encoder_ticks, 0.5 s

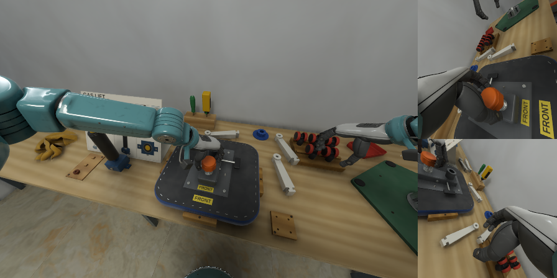R joints 103 91 -89 121 88 -58 8, 439 -376 1011, 0 0 -100, 92 39 0, 54, tips 15 12 124, 24 81 126, 7 82 125. L joints 109 27 -110 112 70 -41 38, 458 3 941, 0 1 -100, -54 84 1, 62, tips 15 -8 125, 24 -85 126, 7 -86 126. Torso joints 281. Base. Camera 160 0 1340, 72 1 -69, 1 -100 0
3222,3088,1034,3425,3048,1387,2139,54,15,12,124,24,81,126,7,82,125,3286,2360,794,3319,2847,1580,2482,62,15,-8,125,24,-85,126,7,-86,126,281,0,0,2048

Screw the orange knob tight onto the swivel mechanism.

3221,3087,1032,3424,3047,1389,2140,54,16,12,124,24,81,126,7,82,125,3247,2216,848,3353,2657,1112,3243,62,15,-8,125,24,-85,126,7,-85,126,282,0,0,2048
